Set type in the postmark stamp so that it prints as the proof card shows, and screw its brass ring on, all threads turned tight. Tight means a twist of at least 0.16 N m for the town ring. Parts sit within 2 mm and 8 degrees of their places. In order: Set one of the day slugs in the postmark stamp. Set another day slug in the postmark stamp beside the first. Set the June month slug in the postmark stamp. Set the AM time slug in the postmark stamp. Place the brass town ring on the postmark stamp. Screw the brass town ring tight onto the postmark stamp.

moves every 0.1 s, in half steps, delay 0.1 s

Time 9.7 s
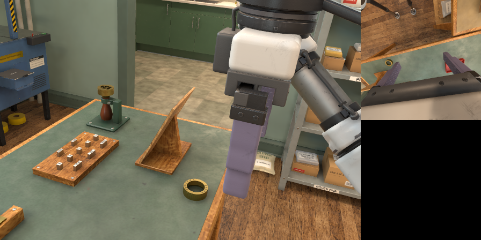C526 R523543317499600500464500407110e544522397

hold
B501499499
B503495498
B505489496
B508483493
B511477490
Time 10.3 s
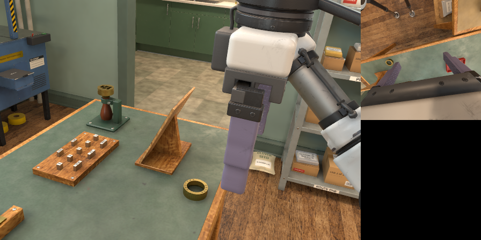C526 R522543321499600500463500407110e544522402

B514472488
B516468487
B517464485
B519460484
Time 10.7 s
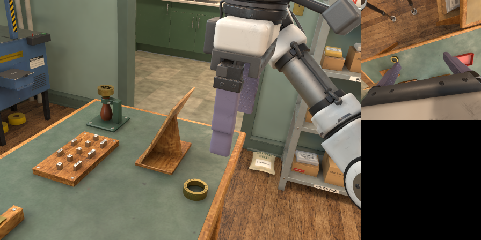C526 R521543336499600500460500408110e546522415

B520458482
B521456482
B522455481
B522454481
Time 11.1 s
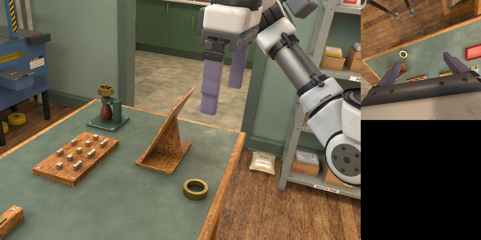C526 R521543360499600500456500410110e549522438

B522454481
B521455481
B521457482
B520459483
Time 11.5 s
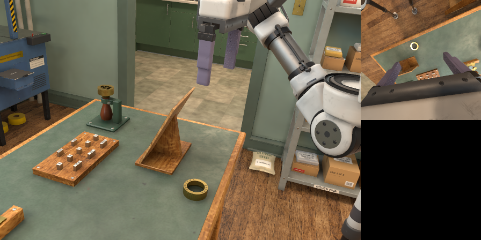C526 R522543391499600500451500413110e556522470

B518462484
B516466486
B514471488
B512476490
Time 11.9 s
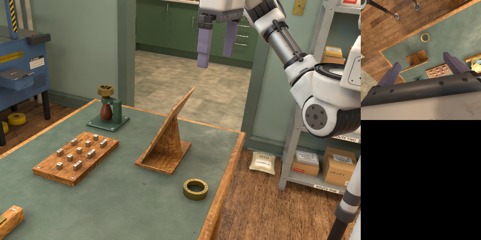C526 R524543411499600500447500415110e560522486

B510481491
B507486494
B504491497
hold
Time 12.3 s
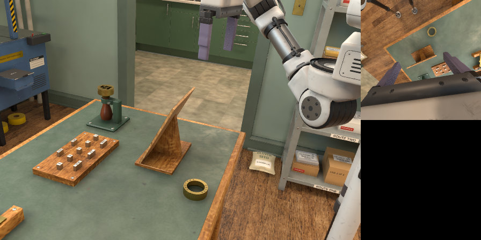C526 R526543424499600500445500416110e563522498

hold
hold
hold
hold
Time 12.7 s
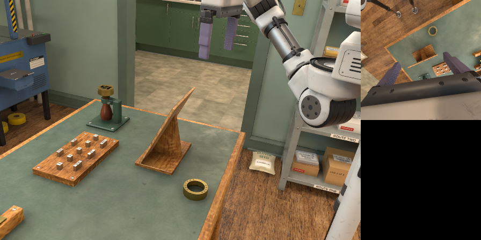C526 R526543424499600500445500416110e563522498

hold
hold
R500496500
R500486500e500486500
R500468500e500468500
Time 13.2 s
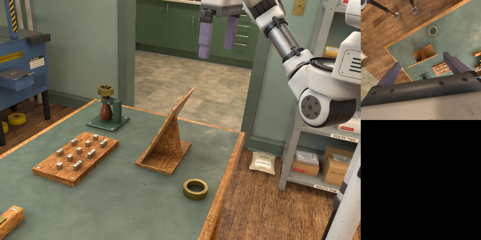C526 R526542424499600500445500416110e563521498

R500454500e500454500
R500452500e500452500
R500458500e500456502
R500470500e500468502
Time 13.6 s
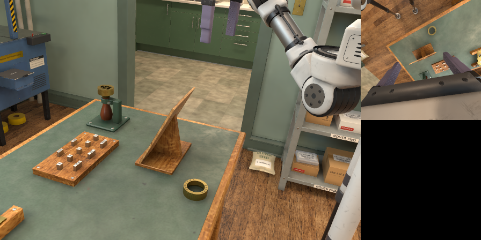C526 R526533424499600500445500416110e563514498

hold
hold
hold
hold
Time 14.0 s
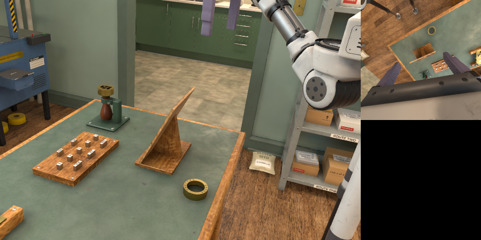C526 R526531425499600500445500416110e563510498

hold
R485512501500516500460
R467526502500532500460
R446540504500550500460e482508496
R436550503500564500460e472514495
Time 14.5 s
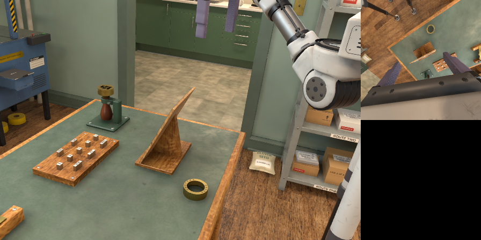C526 R523533425499600500437500423104e564510498

R425560503502576500460e458526494
R419568503502584500460e450536492
R416572501502586500464e453532489
R416576501500588500500e453536489
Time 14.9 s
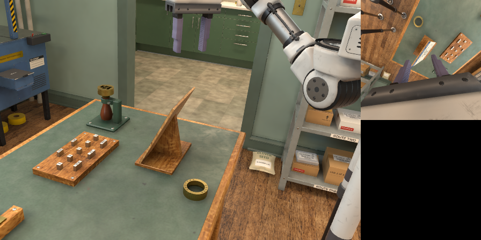C526 R506546425500600501405500470039e554516496

R419576501501588502500e458530488
R421578502501588502500e462526487
R421578502501586502500e458534486
R422580500500586502500e455538481
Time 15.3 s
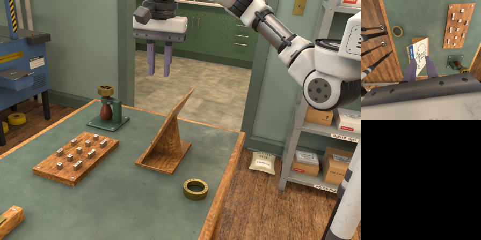C526 R492559426500600501403500523024e547520494

R424582499500588502500
R426584499502588500500
R430586500502588500500
R433588498500588502500
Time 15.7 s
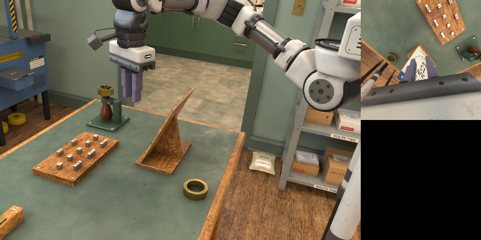C526 R475578426501600501440500580024e537527488

R434590499500588502500
R439592498501586502500
R450588496501580502500
R462580497501570502500
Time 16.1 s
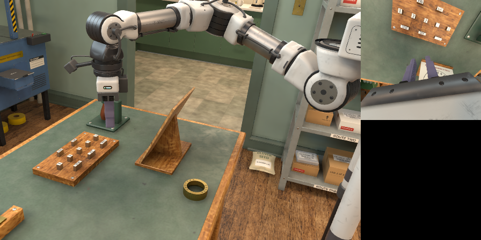C526 R463594426501600500489500599024e531532484

R476566498500556502500
R488550499500542502500
R496528499500524502500
hold
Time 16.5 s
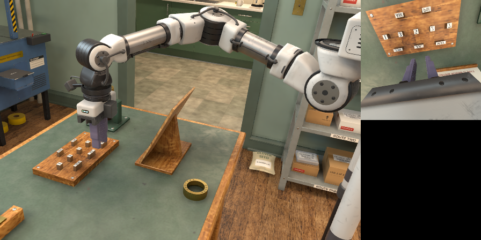C526 R457609426500600500533500595024e527538481

hold
hold
hold
R482498490
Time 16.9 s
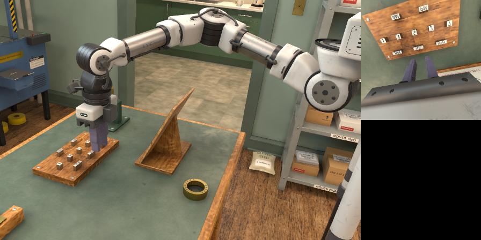C526 R457609426500600500534500594024e527538481

R464500479
R447502465
R435502460
R430504457
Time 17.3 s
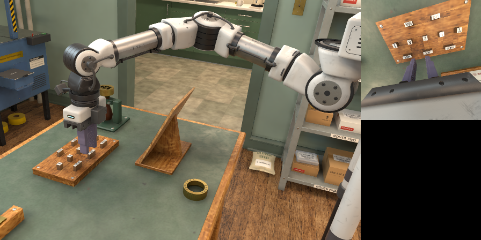C526 R449609421500600500534500594024e523540475

R432508459
R444514466
R461516474
R478512487
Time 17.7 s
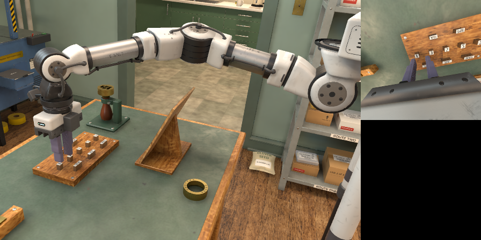C526 R436611412500600499534501594024e514547457

hold
hold
R500498502500500502500
hold
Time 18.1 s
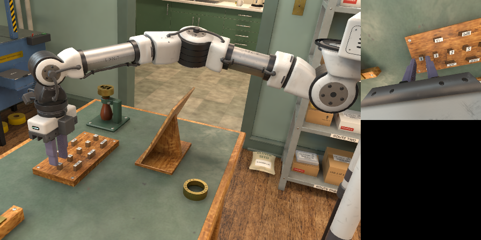C526 R435612412500600499534501594024e514548456

R500500500
hold
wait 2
R500512500
R500524500
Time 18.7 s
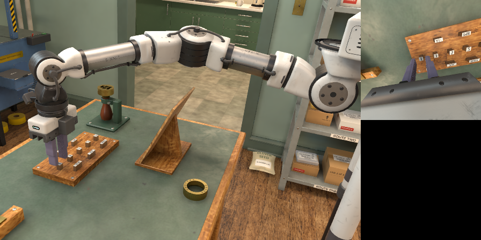C526 R435612412499600499534501594024e514548456

R502526500
R500518498
R500510500
hold
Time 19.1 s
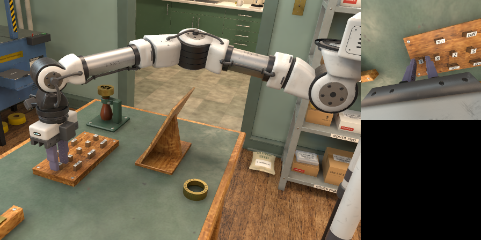C526 R435616412499600499534501594024e514549456

hold
R500500500500500500476
hold
hold
hold
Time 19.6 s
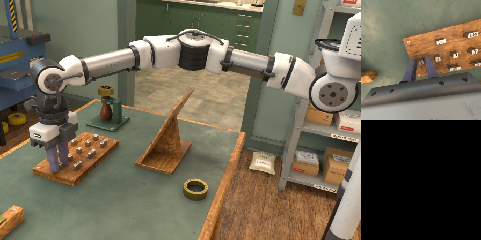C526 R435616412499600499534501594014e514550456

hold
hold
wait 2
R500492500
R500482500
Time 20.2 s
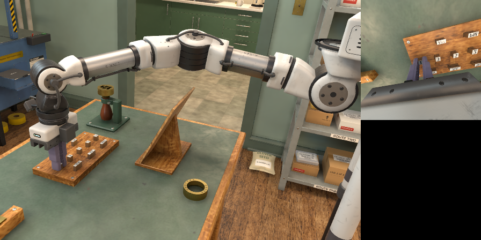C526 R435616412499600499534501594010e514550456

R500466500
R501454502
R500434508
R502416517
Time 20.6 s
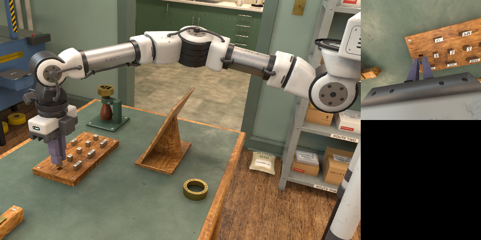C526 R435611412499600499534501594010e514547456

R507404539
R513400565
R518410590
R523426604
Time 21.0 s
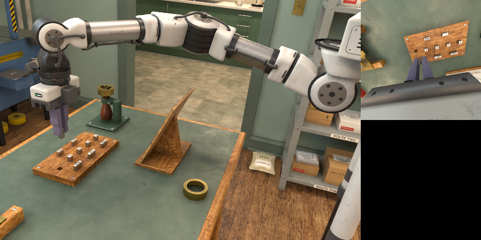C526 R437590422499600499534501594010e519535464

R525446613
R527458619
R526470623
R528480626
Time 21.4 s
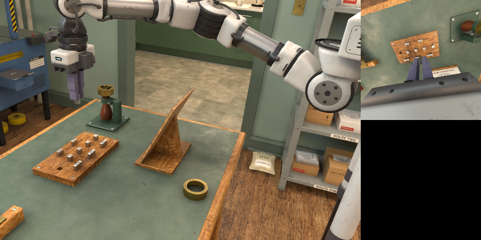C526 R442580442499600500534501594010e526531474

R527490628
R528498626
R526508615
R524516600
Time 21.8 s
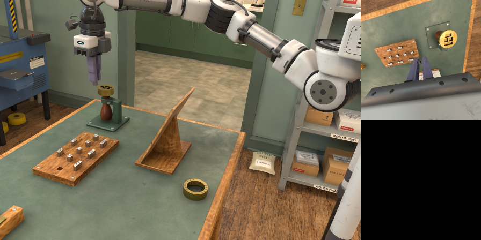C526 R448577470499600500534501594010e537530490

R515526574
R511530548
R505522522500500500500
R502508509
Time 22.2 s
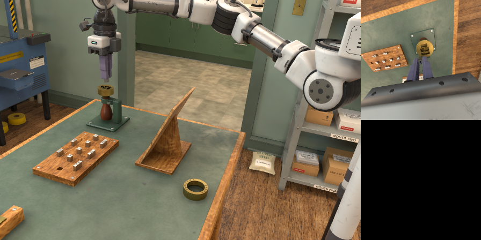C526 R451582483499600500534501594010e540532494

hold
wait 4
R498502500
R494504501
R491506502
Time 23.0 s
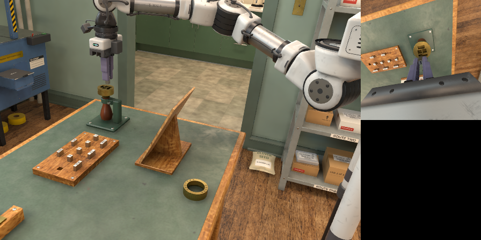C526 R451583484499600500534501594010e541533495

R489508502
R489508504
R489508504
R493508503
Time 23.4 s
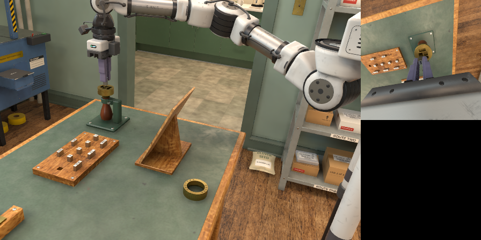C526 R449584485499600500534501594010e539534493

R498510500
R500512500
R500512500
R500512500
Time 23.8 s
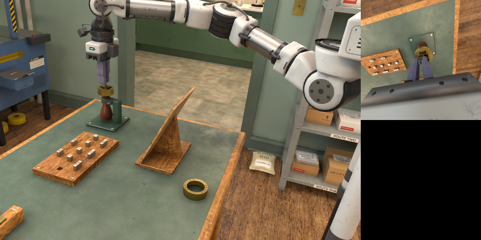C526 R448587485499600500534501594010e538535493

R500512500
R500512500
R498512500
R500512498
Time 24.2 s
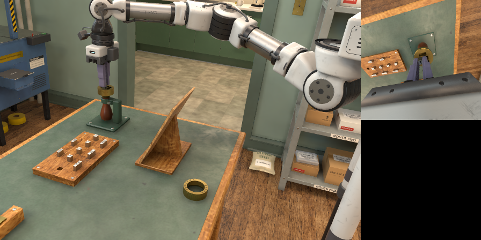C526 R448589485499600500534501594010e538536494

hold
hold
R498502500
hold
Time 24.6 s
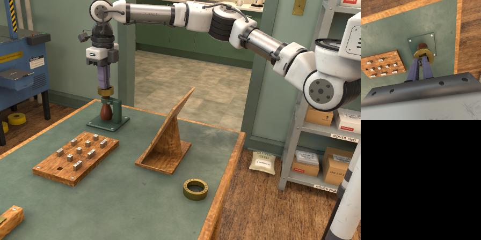C526 R448590485499600500534500594010e538537494

hold
R499502498500500500510
R499502498500500500509
hold
hold
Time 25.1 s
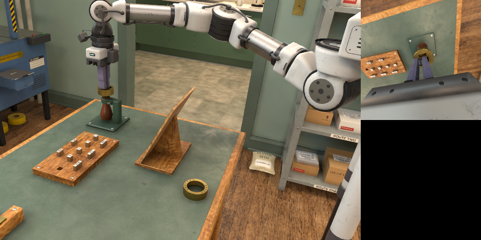C526 R448590485499600500534500594011e538537494

hold
R501500502
hold
hold
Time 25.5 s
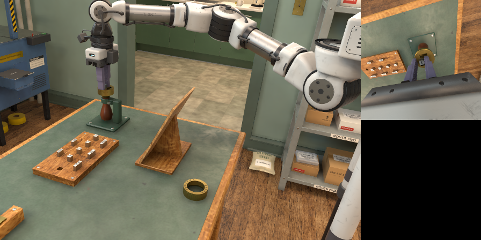C526 R448590485499600500534500594019e538537494

hold
R500492500
R500482500
R500472500
R499466496500504500505
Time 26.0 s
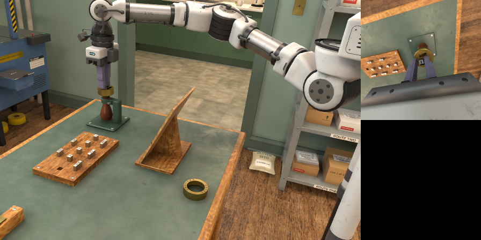C526 R448588485499600500534501594019e538536493

R496464474500520500500
R494470449500540500500
R492486422500556500500
R489500407500566500500
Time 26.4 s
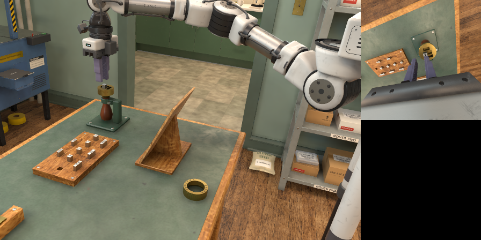C526 R447582480499600499546501589024e537533491

R489512397500570500500
R489520399500572498500
R489528401500572498500
R488536403500570500500
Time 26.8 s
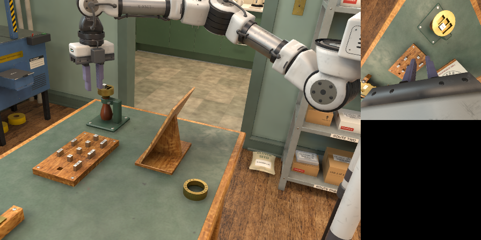C526 R445585458499600500585501553024e531531482

R491546407500570500500
R492554412500572500500
R492566422500572500500
R493572435500568500500
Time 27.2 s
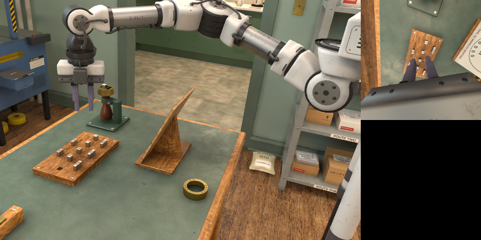C526 R443594439499600499600501506024e525533475

R496572458500558500500
R499564477500548500500
R499552494500528500500
R500536498
